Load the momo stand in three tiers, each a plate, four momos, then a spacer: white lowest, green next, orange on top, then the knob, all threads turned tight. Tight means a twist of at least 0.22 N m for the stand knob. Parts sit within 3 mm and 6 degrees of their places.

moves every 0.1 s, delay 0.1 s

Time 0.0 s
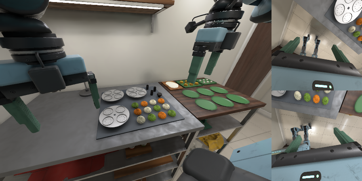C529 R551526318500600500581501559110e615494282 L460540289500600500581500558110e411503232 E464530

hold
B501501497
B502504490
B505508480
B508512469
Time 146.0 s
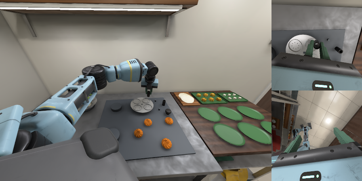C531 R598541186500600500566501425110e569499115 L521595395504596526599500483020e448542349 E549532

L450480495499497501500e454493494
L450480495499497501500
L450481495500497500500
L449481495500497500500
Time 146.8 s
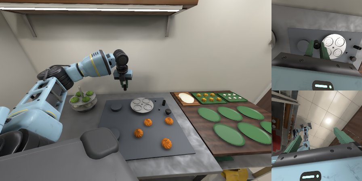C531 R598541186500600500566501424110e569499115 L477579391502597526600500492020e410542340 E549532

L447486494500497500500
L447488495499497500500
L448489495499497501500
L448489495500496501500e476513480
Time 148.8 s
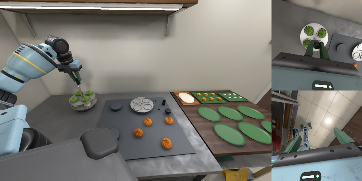C531 R598541186500600500566500425110e569500115 L405564383498597525600501506020e375546309 E549532

L499511500e497497494
L500511500
L500513500
L500516500
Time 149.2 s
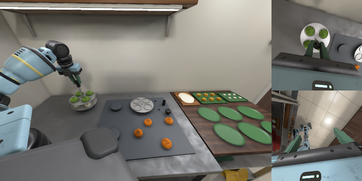C531 R598541186500600500566500425110e569500115 L403569383498597525600501506020e373545305 E549532

L500519500
L500526500
L500532500
L500532501
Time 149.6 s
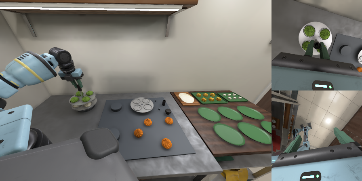C531 R598541186500600500566500424110e569500115 L403577383498597525600501506021e372545303 E549532

L500529501
L500520501500500501500e499503498
L500511501500500501511e500503500
L500504501e500503500
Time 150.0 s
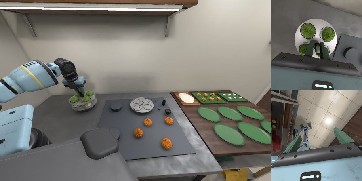C531 R598541186500600500566500424110e569500115 L403589383498597525600501506021e371546301 E549532

hold
hold
hold
hold
hold
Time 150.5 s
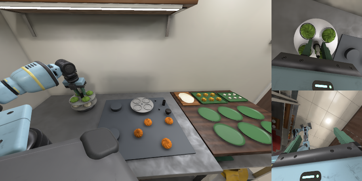C531 R598540186500600500566500425110e569500115 L403590383497597525600501506032e371546301 E549532

L501495495
L502489489
L505485484500501500500
L511486483499501500500
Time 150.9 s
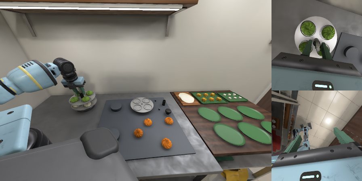C531 R598540186500600500566500425110e569500115 L404587380497597525600501506032e370546300 E549532

L525492488498503500500
L538499493497504500500
L547505497497505500500e512501525
L550507498497505500500e515503529
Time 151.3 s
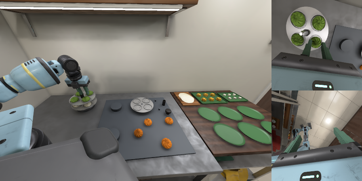C531 R598540186500600500566500425110e569500115 L417584375498597522600501501032e371545301 E549532

L552508499497505500500
L553508499497506500500
L553508499497506500500
L552508500496506500500
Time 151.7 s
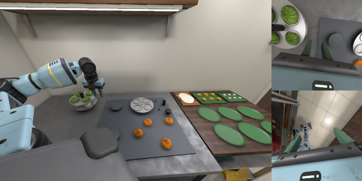C531 R598541186500600500566500424110e569500115 L439588375500598518600502492032e379546315 E549532

L551508502496506500500
L551508505497505500536
L552508507497505500500
L552507508497506500500
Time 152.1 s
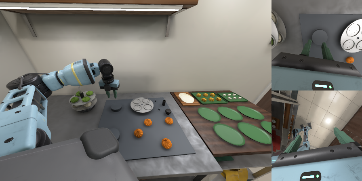C531 R598541186500600500566500424110e569500115 L462592376500599513599502484043e393546329 E549532

L551507511497506500500
L550508513497506500500e546503525
L549508514497506500500e547502521
L549507516497505500500e549501518
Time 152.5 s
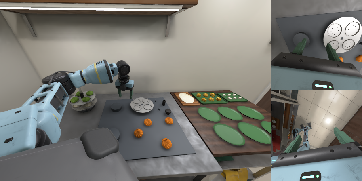C531 R598541186500600500566500425110e569500115 L484595381501600507597501475068e412548342 E549532

L548508516497505501500
L548507516498506501500
L547508515498506501500
L544507514497505500500
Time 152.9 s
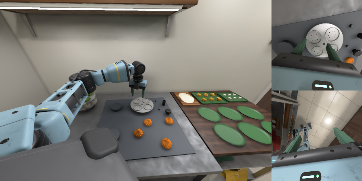C531 R598541186500600500566500425110e569500115 L505598388500600503595501467068e435549348 E549532

L533505511498504500500
L521503507
L509502504
hold
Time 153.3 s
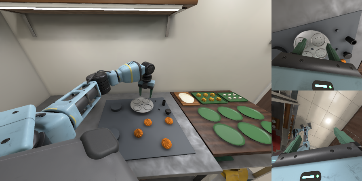C531 R598541186500600500566500424110e569500115 L518600392499600500593501463068e453550349 E549532

hold
hold
L501502499500503500500
L502506498500506500500
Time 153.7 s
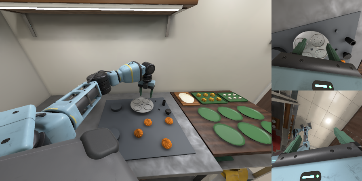C531 R598541186500600500566500424110e569500115 L518601392499600501593501463068e454550349 E549532

L503514498500508500500
L504520498500509500500
L503518498
L501512499
